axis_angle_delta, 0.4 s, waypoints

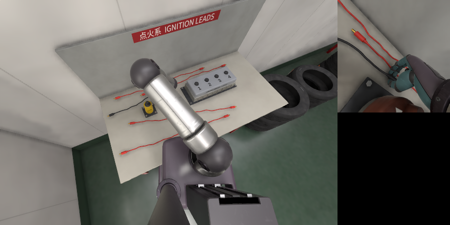R 587 182 16, 6 -8 -99, 88 48 1, 15, tips 15 27 124, 24 57 126, 6 57 125, -10 40 66, -22 39 59. Base. Camera 4 154 837, 43 -1 -90, -2 -100 0

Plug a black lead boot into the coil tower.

position: -0.2 -0.1 -0.4; rotation: -0.68 0.74 0.03 0.5; gripper: 0.0; thumb: 0.1 1.5 -0.3; index: -0.1 -0.8 -0.2; middle: 0.0 -0.5 -0.2; ring: 0.0 0.0 -0.2; little: 0.1 0.0 -0.2
base: 0.0 0.0 0.0
